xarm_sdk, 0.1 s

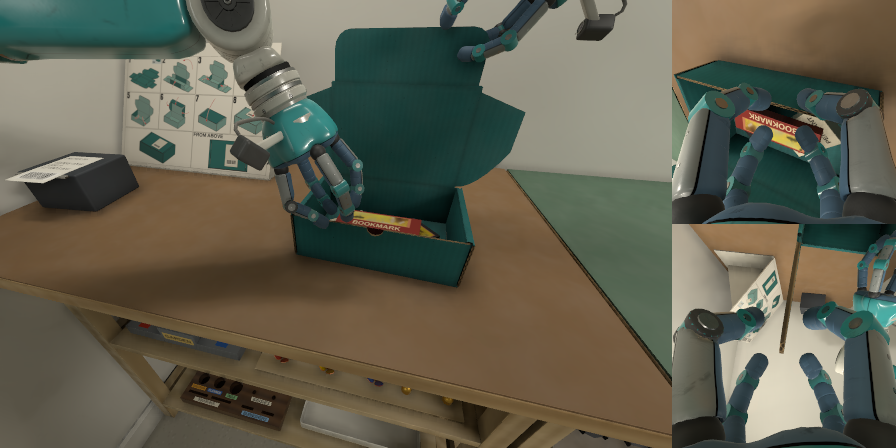R 577 -41 273, 15 76 -64, -74 51 43, 44, tips 0 -29 123, 28 0 123, 0 28 123, -28 0 123. L 434 79 91, -4 -47 -88, -66 68 -33, 32, tips 0 23 123, 22 0 123, 0 -23 123, -23 0 123. Base. Head 13 34. Camera 163 19 258, 81 18 -56, 22 -98 0
right.set_servo_cartesian([576.6, -41.4, 272.9, 145.7, 39.8, -148.0])
right.set_gripper_position(293)
right.move_thumb(0.0, -28.9, 123.2)
right.move_index(28.2, 0.0, 123.1)
right.move_middle(0.0, 28.0, 123.4)
right.move_ring(-28.5, 0.0, 123.3)
left.set_servo_cartesian([433.8, 78.8, 91.3, -159.7, -19.5, -142.9])
left.set_gripper_position(215)
left.move_thumb(0.0, 22.8, 123.3)
left.move_index(22.3, 0.0, 123.3)
left.move_middle(0.0, -22.6, 123.3)
left.move_ring(-22.5, 0.0, 122.9)
base.move(0.0, 0.0, 0.0)
head.move(12.6, 34.3)

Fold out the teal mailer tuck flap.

right.set_servo_cartesian([578.8, -32.0, 264.3, 145.7, 39.7, -148.1])
right.set_gripper_position(296)
right.move_thumb(0.0, -29.0, 123.3)
right.move_index(28.5, 0.0, 123.4)
right.move_middle(0.0, 28.4, 123.5)
right.move_ring(-28.8, 0.0, 123.4)
left.set_servo_cartesian([433.4, 71.3, 76.8, -159.8, -19.6, -142.4])
left.move_thumb(0.0, 23.0, 123.5)
left.move_index(22.7, 0.0, 123.4)
left.move_middle(0.0, -22.4, 123.1)
left.move_ring(-23.2, 0.0, 123.1)
base.move(0.1, 0.0, 0.0)
